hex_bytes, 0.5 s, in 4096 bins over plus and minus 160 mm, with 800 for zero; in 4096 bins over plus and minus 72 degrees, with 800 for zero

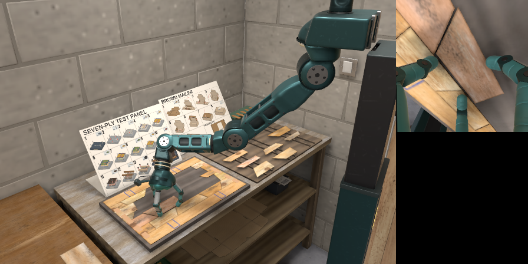R -152 828 1062, 3 100 -4, 33 3 94, 79, tips 0 -48 153, 41 24 153, -41 24 153. Base. Camera 867, -1 44 90, 100 3 0

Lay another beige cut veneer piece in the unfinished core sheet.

7A77CB80780080080077C800800800800800800800800800800800800
